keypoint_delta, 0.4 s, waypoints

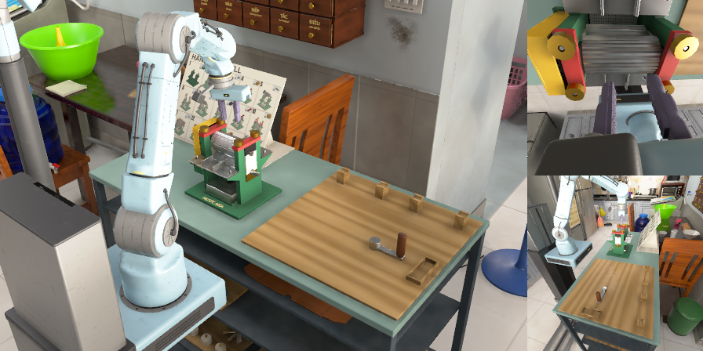R -125 705 1494, 6 100 -6, 89 -8 -44, 32. Base. Camera 955, -1 52 86, 100 3 0

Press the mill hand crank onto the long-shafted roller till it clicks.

R590538425541496443548478485 B500500500
